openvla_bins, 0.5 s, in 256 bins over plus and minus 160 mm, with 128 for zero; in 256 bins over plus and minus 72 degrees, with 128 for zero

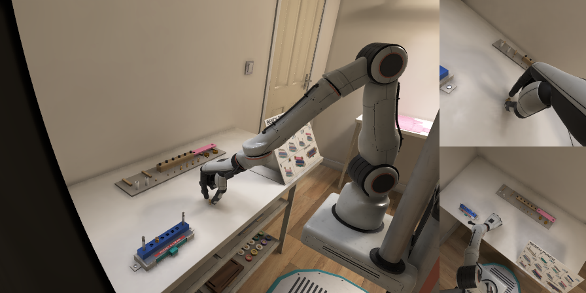R -35 190 978, -15 87 46, -75 -40 52, 4, tips 22 47 176, 22 85 178, 9 62 106, -14 57 94, -30 55 85. Base. Camera 1406, 7 -91 -41

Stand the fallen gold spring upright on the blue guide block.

128 132 130 128 128 128 7 128 129 128 128 126 128 128 128 128 128 128 128 128 128 128 128 128 128
